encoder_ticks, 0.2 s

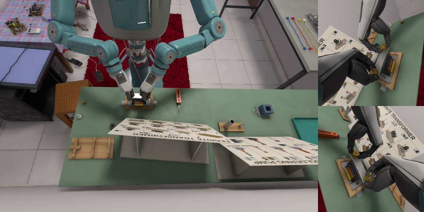R joints 47 18 -58 99 25 -75 34, 496 -16 899, 0 0 -100, 89 47 0, 17, tips 14 30 124, 25 62 125, 6 62 125. L joints 53 32 -63 103 40 -65 26, 496 80 900, -1 1 -100, -81 58 1, 16, tips 16 -31 124, 24 -62 125, 6 -62 125. Torso joints 349. Base. Camera 868 86 1558, -42 6 -90, 3 100 6
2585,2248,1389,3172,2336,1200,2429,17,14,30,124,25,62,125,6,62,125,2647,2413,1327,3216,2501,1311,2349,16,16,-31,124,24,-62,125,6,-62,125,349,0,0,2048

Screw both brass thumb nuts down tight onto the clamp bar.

2560,2165,1391,3160,2146,1033,2689,2,17,40,121,23,57,124,6,57,123,2729,2437,1268,3115,2808,1423,1944,1,16,-46,119,23,-57,123,6,-56,122,349,0,0,2048
